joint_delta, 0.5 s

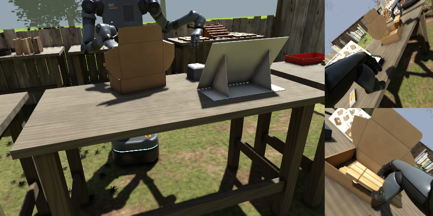R joints 9 13 -32 118 8 -72 17, 526 -29 995, 10 13 -99, 89 42 15, 43, tips 17 18 124, 26 77 125, 6 77 124, -15 77 121. L joints -46 27 52 129 91 -78 -51, 247 498 1011, 13 -6 -99, -89 43 -15, 30, tips 17 -24 123, 26 -70 124, 6 -70 124, -15 -70 121. Torso joints 765. Base. Camera 1875 62 1249, -91 10 -39, 13 99 -4

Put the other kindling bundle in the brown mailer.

R712492347234469630729485t502523495i500486498m500494499r499497500 L500500500500501500500499t500500500i500500500r500500500 B500500500
